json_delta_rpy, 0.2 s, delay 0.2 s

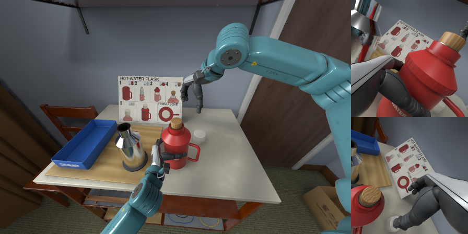R 515 -214 283, 0 0 -100, 99 16 0, 78, tips 15 0 124, 21 93 126, 4 93 125. L 484 -133 107, 37 -89 -27, -93 -38 -1, 96, tips 17 15 122, 23 -101 125, 6 -100 126. Base. Head -20 37. Camera 175 -29 512, 75 -27 -61, -34 -94 0

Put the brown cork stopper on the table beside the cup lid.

{"right": {"position": {"x": -9.7, "y": 21.6, "z": -16.6}, "rotation": {"roll": 0.0, "pitch": 0.2, "yaw": 0.8}}, "left": {"grip": 0.89}}
